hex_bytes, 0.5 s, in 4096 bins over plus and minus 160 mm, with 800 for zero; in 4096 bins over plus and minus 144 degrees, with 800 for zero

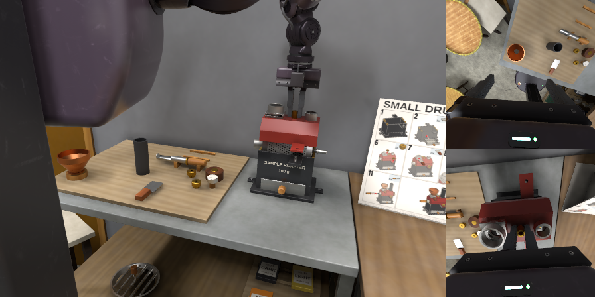R 201 210 828, 0 100 -1, 95 0 -31, 16. L -412 87 828, 0 100 0, 100 0 -6, 110. Base. Camera 439, 1 36 93, 100 -2 0

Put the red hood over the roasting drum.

807805886800800800FEF800800800800800800000800800800
